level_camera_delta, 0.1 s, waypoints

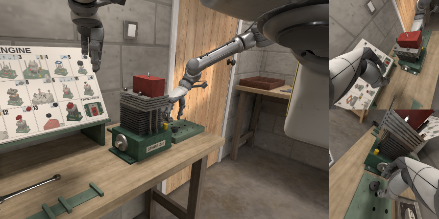R 62 326 939, 0 100 0, -82 0 -57, 43, tips 14 21 134, 26 80 136, 7 81 135, -11 44 72. L -186 71 609, 0 100 0, 20 0 -98, 11, tips 15 -31 134, 17 -70 136, 7 -47 80, -11 -44 71. Base. Camera 422, 2 29 96, 100 -6 0

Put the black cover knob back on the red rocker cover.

R501505498500499500501t500500500i500501500m500501500r500500500 L500500500500501500499t499500500i500500500m500500500r500500500 B500500501
